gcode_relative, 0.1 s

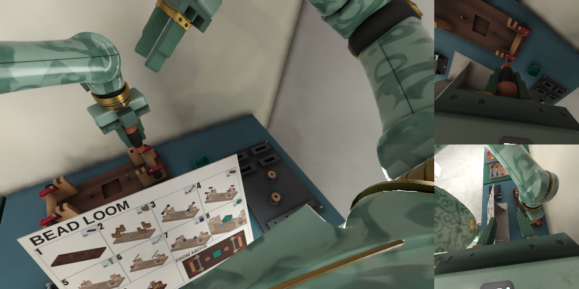R 414 -100 468, 0 71 -70, 100 0 0, 44. L 498 -22 234, -1 0 -100, 23 -97 0, 29. Base. Head -31 50. Camera 106 -39 608, 55 -32 -77, -51 -86 0

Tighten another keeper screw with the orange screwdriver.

T2 G91 G1 X-0.1 Y-0.2 Z-2.1 A0.1 B0.0 C0.3 S18.7
